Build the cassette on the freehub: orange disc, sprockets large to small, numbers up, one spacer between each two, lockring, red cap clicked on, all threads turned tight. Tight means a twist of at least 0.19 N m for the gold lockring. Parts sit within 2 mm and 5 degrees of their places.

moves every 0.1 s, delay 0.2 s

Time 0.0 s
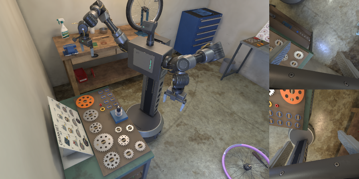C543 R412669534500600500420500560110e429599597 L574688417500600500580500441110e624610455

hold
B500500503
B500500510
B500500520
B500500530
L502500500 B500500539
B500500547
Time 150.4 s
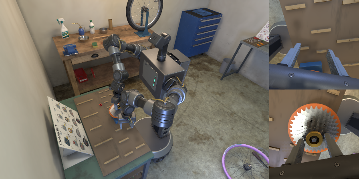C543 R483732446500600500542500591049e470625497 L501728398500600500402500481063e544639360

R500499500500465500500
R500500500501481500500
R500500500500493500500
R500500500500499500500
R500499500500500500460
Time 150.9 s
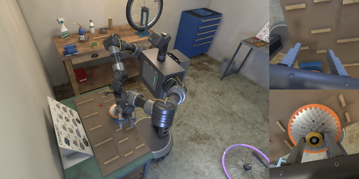C543 R483732446500600500471500596049e471624497 L501728398500600500402500481063e544639360

R500500500500500500460
R500500500500500500460
R500500500500500500490
R500500500500502500490
R500500500500512500490
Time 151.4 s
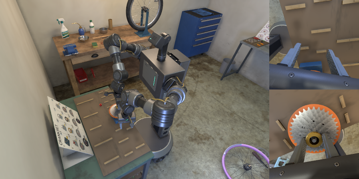C543 R483732446500600500470500595039e471624497 L501728398500600500402500481063e544639360

R500500500500525500500
R500500500500540500500
R500500500500552500500
R500500500500558500500
R500500500500559500500
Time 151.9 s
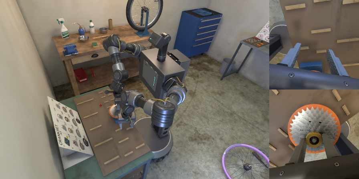C543 R483732446500600500502500600039e469626497 L501728398500600500402500481063e544639360

R500500499500559500500e491510501
R500500499500559500500
R500500499500559500500
R500500499500559500500
R500500499500560500500
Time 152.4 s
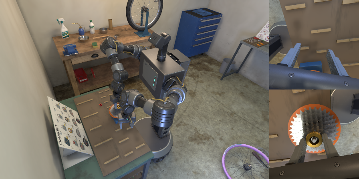C543 R483732446500600500587500550039e464631498 L501728399500600500402500481063e544638360

R500500499499560500500e493510501
R500500499499560500500
R500500499500560500500
R500500499500559500500
R500499499500559500500
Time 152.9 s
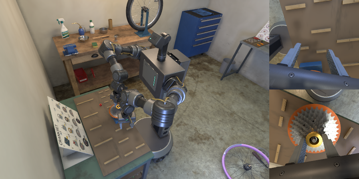C543 R483732446500600500587500450039e459637498 L501728398500600500402500481063e544638360

R500499499500559500500e499503500
R500499500500559500500e502497500
R500499500500559501500
R500499500500560500500e501498500
R500499500500559500500
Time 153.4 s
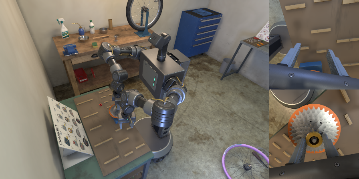C543 R483732446500600500501500400039e457641498 L501728399500600500402500481063e544639360

R500499500500559500500e500501499
R500499500500559500500e502498499
R500499500500559500500
R500499500500560500500e501499500
R500499500500557500500e501497500 L500500500
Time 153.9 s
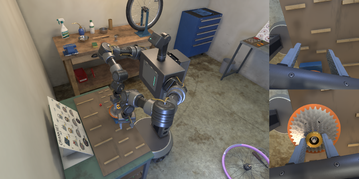C543 R483732446500600500414500449039e457642498 L501728398500600500402500481063e544639360

R500499500500548500500
R500499500500536500500
R500499500500520500500
R500499500500508500500
hold
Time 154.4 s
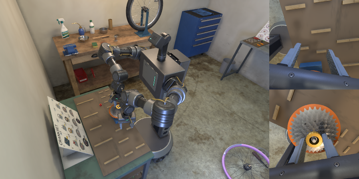C543 R483732446500600500406500534039e457643498 L501728398500600500402500481063e544639360

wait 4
R500498500
hold
hold
R500498500500500500510
hold
R500499500
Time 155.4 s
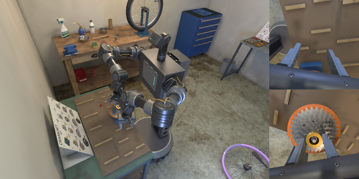C543 R483732446500600500409500541039e457643498 L501728398500600500402500481063e544639360

hold
R500501500500494500500
R500500500500483500500e503493501
R501500500500468500500
R501500501500453500500
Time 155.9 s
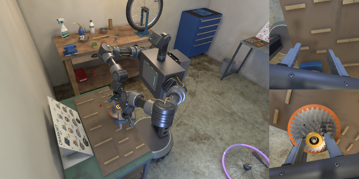C543 R483732446500600500408500538049e457643498 L501728398500600500402500481063e544639360

R500500501500445500500
R500500500500441500500e507487500
R500500500500440500500
R500499500500441500500
R500499500500441500500e508488500
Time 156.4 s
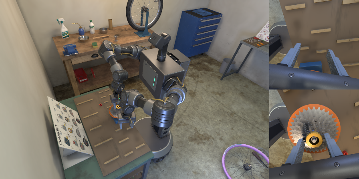C543 R483732446500600500408500461049e459638498 L501728398500600500402500481063e544639360

R500499500500441500500
R500500500500441500500
R500500500500441500500e509487499
R500500501500441500500
R500499501500440500500
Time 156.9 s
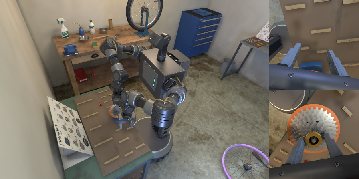C543 R483732446500600500488500401049e463632498 L501728398500600500402500481063e544639360

R500500500500440500500e511488499
R500500500500441500500
R500500500500441500500
R500499500500440500500e503496500
R500499500500441500500
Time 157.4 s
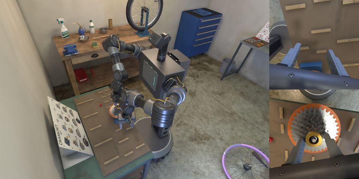C543 R483732446500600500579500439049e469626497 L501728398500600500402500481063e544639360

R500500500500441500500e498501501
R500500500500440500500
R500500500500442499500e497502501
R500500501500441500500
R500500501500440500500e499501501
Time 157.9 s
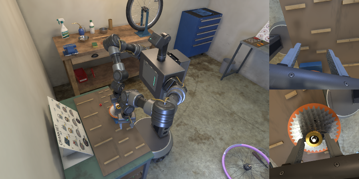C543 R483732446500600500593500538049e470625497 L501728398500600500402500481063e544639360

R500500500500440500500
R500500500500441500500e498502501
R500499500500448500500
R500500500500458500500
R500500500500472500500
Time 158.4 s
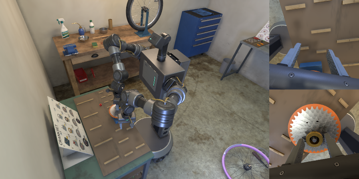C543 R483732446500600500504500600049e470624497 L501728398500600500402500481063e544639360

R500500500500487500500
hold
hold
R500500501500500500460
R500500501500500500460
R500499500500500500460
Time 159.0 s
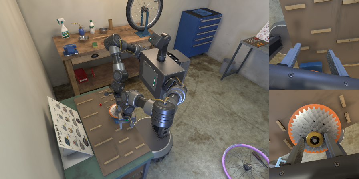C543 R483732446500600500472500596049e471624497 L501728398500600500402500481063e544639360

R500499500500500500460
R501499500500500500490
R501499500500500500490
R501499500500507500490
R501499500500518500500
R500499500500532500500
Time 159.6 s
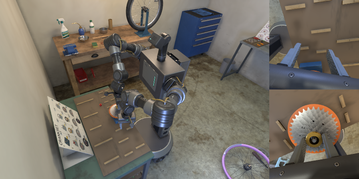C543 R483732446500600500471500596039e472623497 L501728398500600500402500481063e544639360

R500499500500546500500
R500499499500556500500
R500499499500559500500
R501499499500559500500
R500499499499559500500
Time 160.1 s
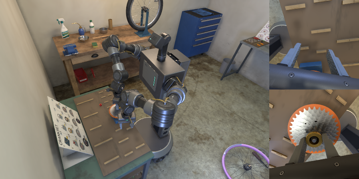C543 R483732446500600500533500594039e468627497 L501728398500600500402500481063e544639360

R500499499499559500500
R500499499499559500500
R500499499500560500500e492510501
R500499499500560500500
R500499499500560500500
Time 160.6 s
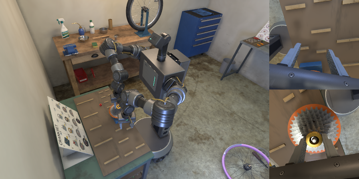C543 R483732446500600500595500530039e462634498 L501728398500600500402500481063e544639360

R500499499499560500500
R500499499500559501500e494509501
R500499499500559500500
R500499499500560500500
R500499499500560500500e500500500
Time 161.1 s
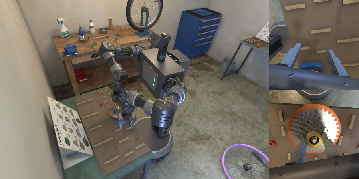C543 R483732446500600500567500425039e458640498 L501728398500600500402500481063e544639360

R500499499500559500500
R500499500500559501500e501498500
R500499500500559501500e502497500
R500499500500559500500
R500499500500559500500e501498500
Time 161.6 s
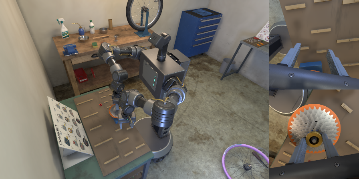C543 R483732446500600500469500405039e457642498 L501728398500600500402500481063e544639360

R500499500500560500500e501497500
R500499500500560500500
R500499500500559500500e500499500
R500499500500553500500
R500499500500542500500e500500500
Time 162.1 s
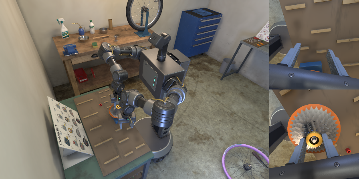C543 R483732446500600500405500469039e457642498 L501728398500600500402500481063e544639360

R500499500500528500500
R500499500500513500500
hold
hold
R500499500500500500510
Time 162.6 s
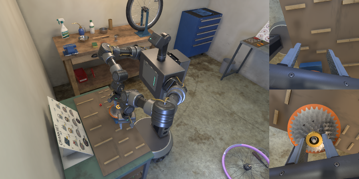C543 R483732446500600500409500541039e457643498 L501728398500600500402500481063e544639360

R500499500500498500500
R500500500500489500500
R500500500500476500500
R501500500500460500500
R500500500500448500500e506488500
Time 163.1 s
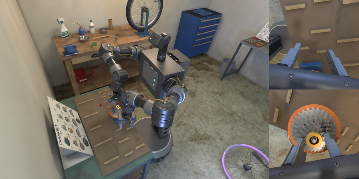C543 R483732446500600500405500532049e457642498 L501728398500600500402500481063e544639360

R500500500500442500500
R500500501500441500500
R501500501500440500500
R500500500500441500500e509487499
R500499500500441500500
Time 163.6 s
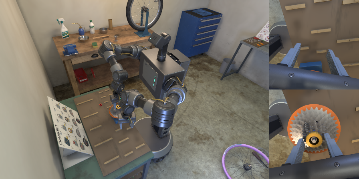C543 R483732446500600500412500452049e459638498 L501728398500600500402500481063e544639360

R500499500500442500500
R500499500499441500500e509487500
R500500500500440500500
R500500500500441500500
R500500500500441500500
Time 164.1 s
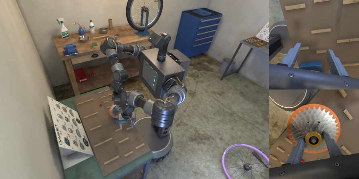C543 R483732446500600500508500400049e464631498 L501728398500600500402500481063e544639360

R500499500500440500500e511488499
R500499501500441500500
R500500501500441500500
R500500500500441499500e503497500
R500500500500441499500e498501501
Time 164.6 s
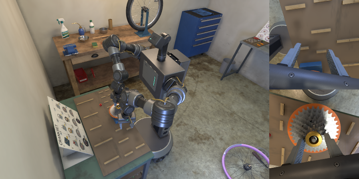C543 R483732446499600500590501457049e469626497 L501728398500600500402500481063e544639360

R500500500500441500500e498501501
R500500500500441500500e498501500
R500500500500441500500
R500500500500441500500e499500501
R500500500500440500500e499501501
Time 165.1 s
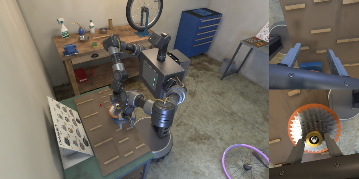C543 R483732446500600500583500556049e470625497 L501728398500600500402500481063e544639360

R500500500500440500500
R500499500500442500500e500499501
R500499501500452500500
R500500500500465500500
R500500500500481500500
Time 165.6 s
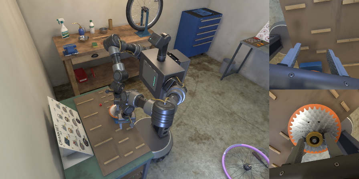C543 R483732446500600500495500600049e470625497 L501728398500600500402500481063e544639360

hold
hold
R500500501500500500460
R500500501500500500460
R500500500500500500460
